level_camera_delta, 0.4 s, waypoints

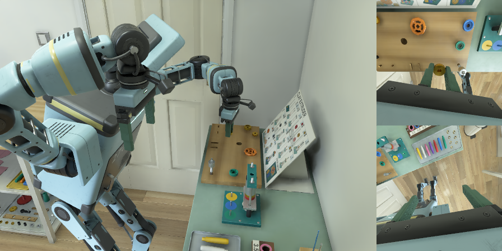R -122 395 630, 0 100 0, -30 0 -95, 110. L 157 724 1134, -1 100 0, -39 0 -92, 27. Base. Camera 904, -1 52 86, 100 2 0

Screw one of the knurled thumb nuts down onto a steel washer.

R500500500 L531461376499448499474 B500500500
